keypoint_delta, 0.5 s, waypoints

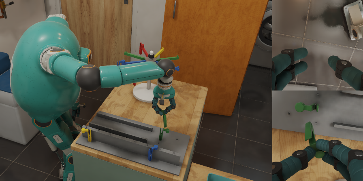R 156 797 969, 6 99 8, -99 5 15, 3, tips 0 -11 144, 12 5 145, -12 13 147. L -398 1457 1661, -6 100 -8, -17 -8 -98, 30, tips 0 24 146, 12 -23 147, -12 -23 147. Base. Camera 1829, 3 58 81, 100 -5 0

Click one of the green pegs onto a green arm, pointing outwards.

R430392577566480490581489465t500520489i500487494m500478490 L499500500500500496502501505t500500500i500500500m500500500 B500500500
